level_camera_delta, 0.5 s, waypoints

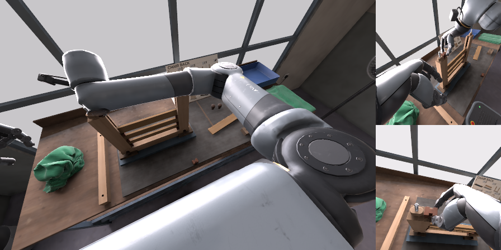R -312 356 323, -29 94 -20, -12 17 98, 6, tips 17 31 123, 25 63 124, 6 45 63, -14 43 56. L -437 300 128, 46 88 -13, -9 -10 -99, 18, tips 17 -22 124, 26 -71 125, 6 -44 75, -13 -40 67. Base. Head -24 55. Camera 742, 0 82 57, 100 0 0

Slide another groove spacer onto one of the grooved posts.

R504513498504500508494t504518495i499482493m500500500r500500500 L500500500500500500501t500500500i500500500m500500500r500500500 B500500500
